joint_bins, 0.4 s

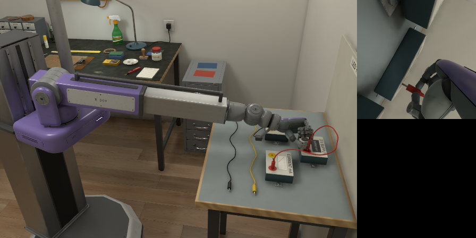R joints -23 83 287 -63 -15 -15, 969 310 69, 84 -46 -28, 47 88 -1, 0, tips 18 36 104, 19 59 104, 7 32 71, -8 29 65, -17 31 57. Torso joints 586. Base. Camera 1061 -757 800, -44 73 -53, 87 50 -3

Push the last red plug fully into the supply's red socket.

128 127 129 126 128 130 0 129 136 124 130 122 124 128 128 127 129 128 129 128 128 129 128 128 128 128
